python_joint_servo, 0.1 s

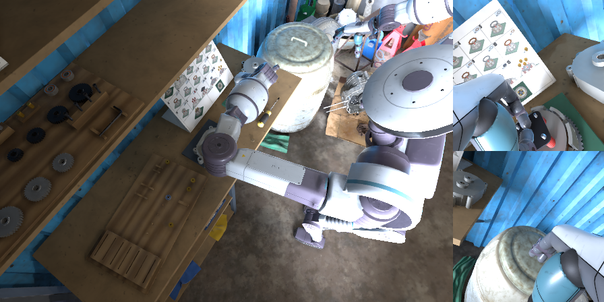R joints 62 140 -78 133 66 -11 48, 299 -653 151, 0 0 -100, 94 -35 0, 119, tips 21 -14 152, 30 130 154, 6 130 155. L joints 115 9 -100 101 48 -78 89, 677 -228 84, 2 1 -100, -98 19 -2, 0, tips 24 -45 133, 27 -68 136, 9 -56 78. Torso joints 447. Base. Camera 324 556 1185, 23 -37 -90, -89 -44 -5
right.servo_j([1.088, 2.437, -1.367, 2.315, 1.151, -0.195, 0.837])
right.gripper.move(0.119)
right.move_thumb(0.021, -0.014, 0.152)
right.move_index(0.030, 0.130, 0.154)
right.move_middle(0.006, 0.130, 0.155)
left.servo_j([2.000, 0.152, -1.738, 1.762, 0.831, -1.366, 1.550])
left.gripper.move(0.000)
left.move_thumb(0.024, -0.045, 0.133)
left.move_index(0.027, -0.068, 0.136)
left.move_middle(0.009, -0.056, 0.078)
torso.move(0.447)
base.move(0.000, 0.000, 0.000)

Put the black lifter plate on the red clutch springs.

left.servo_j([1.999, 0.146, -1.737, 1.763, 0.830, -1.370, 1.553])
left.move_thumb(0.025, -0.052, 0.130)
left.move_index(0.028, -0.061, 0.132)
